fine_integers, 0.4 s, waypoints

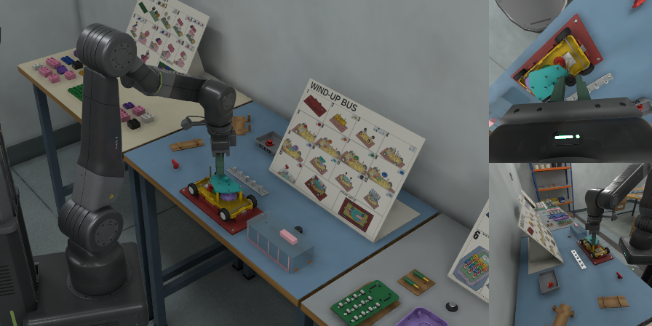R 420 192 894, 0 0 -100, 11 99 0, 21. Base. Camera 130 -1336 1980, 19 80 -57, 97 -23 0
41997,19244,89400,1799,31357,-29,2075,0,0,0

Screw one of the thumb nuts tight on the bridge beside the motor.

42032,19295,89361,3165,31252,-39,3575,9,5,0
